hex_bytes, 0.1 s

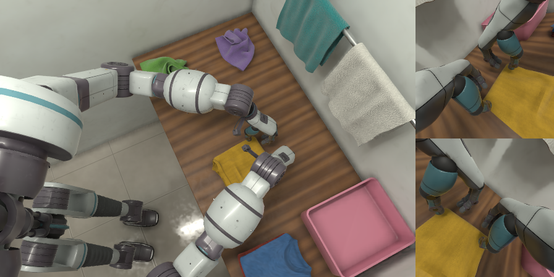R 245 1088 272, -7 100 -5, 82 8 57, 30, tips 22 36 152, 30 84 154, 6 87 154. L 189 1086 376, -11 99 -10, -99 -10 7, 38, tips 21 -30 153, 30 -88 154, 6 -89 154. Base. Camera 1148, 0 94 33, 100 0 0

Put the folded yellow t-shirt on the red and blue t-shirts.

7FD80783C7FB7FD7E4A6480080080080080080080080080080A7F083F81A7E37D4A5D800800800800800800800800800800800800
